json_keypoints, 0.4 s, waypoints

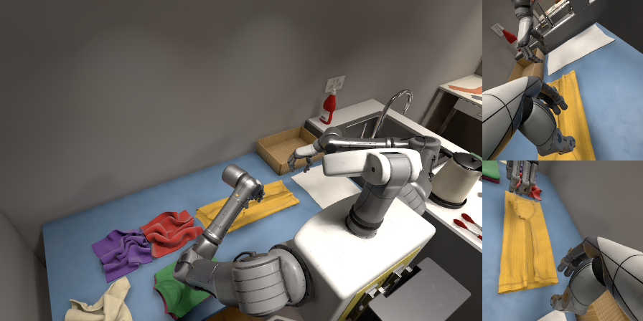R 580 -370 148, 0 0 -100, 67 74 0, 42, tips 14 22 134, 25 80 136, 7 80 135, -11 80 131. L 513 -55 149, -1 4 -100, -23 97 4, 49, tips 13 -18 134, 25 -84 135, 7 -84 135, -11 -84 132. Base. Camera -120 446 1081, 63 -42 -66, -52 -85 5
{"right": {"points": [581.0, -370.2, 268.2, 559.6, -393.5, 148.3, 601.4, -347.3, 148.1], "thumb": [13.8, 21.6, 134.2], "index": [24.8, 80.4, 135.5], "middle": [6.5, 79.8, 135.4], "ring": [-11.5, 80.3, 131.2]}, "left": {"points": [514.9, -59.6, 269.1, 505.3, -21.8, 150.5, 521.5, -88.8, 147.9], "thumb": [13.3, -18.4, 134.0], "index": [25.1, -83.7, 135.3], "middle": [6.7, -83.5, 135.1], "ring": [-11.1, -84.0, 131.5]}, "base": [0.0, 0.0, 0.000]}

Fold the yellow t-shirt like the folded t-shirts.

{"right": {"points": [618.3, -338.5, 240.2, 608.5, -367.7, 120.2, 627.8, -309.1, 120.2], "thumb": [13.7, 21.8, 134.2], "index": [24.8, 80.2, 135.5], "ring": [-11.5, 80.1, 131.2]}, "left": {"points": [511.8, -160.2, 239.4, 510.1, -129.0, 119.2, 514.0, -192.7, 119.6], "thumb": [13.7, -20.6, 134.1], "index": [25.1, -81.2, 135.3], "middle": [6.7, -81.8, 135.1], "ring": [-11.1, -82.1, 131.5]}, "base": [0.1, 0.0, 0.000]}
